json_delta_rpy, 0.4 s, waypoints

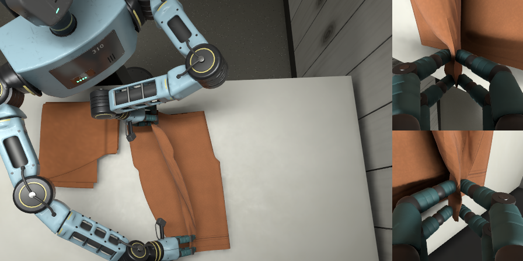R 684 -78 56, 34 61 -71, 34 62 70, 0, tips 18 -9 129, 19 8 132, -19 4 131, -19 -13 129. L 285 53 113, 23 42 -88, -43 -77 -48, 0, tips 18 3 130, 19 -13 130, -19 -9 131, -19 6 131. Base. Camera 601 9 1188, -18 12 -98, 59 81 0

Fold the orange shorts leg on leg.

{"right": {"position": {"x": -3.7, "y": -10.7, "z": -15.6}, "rotation": {"roll": 2.4, "pitch": -1.0, "yaw": 0.0}, "thumb": {"thumb_x": 0.1, "thumb_y": 21.8, "thumb_z": -12.4}, "index": {"index_x": 0.0, "index_y": -35.9, "index_z": -27.0}, "middle": {"middle_x": 0.0, "middle_y": -34.2, "middle_z": -27.2}, "ring": {"ring_x": 0.0, "ring_y": 32.2, "ring_z": -19.7}}, "left": {"position": {"x": -16.8, "y": -33.3, "z": -49.4}, "rotation": {"roll": 7.7, "pitch": -4.7, "yaw": -0.6}, "thumb": {"thumb_x": 0.1, "thumb_y": -21.6, "thumb_z": -13.7}, "index": {"index_x": 0.0, "index_y": 34.1, "index_z": -22.5}, "middle": {"middle_x": 0.0, "middle_y": 34.9, "middle_z": -24.3}, "ring": {"ring_x": 0.0, "ring_y": -33.5, "ring_z": -25.8}}, "base": {"forward": -0.1, "left": -0.2, "turn_left": 0.0}}
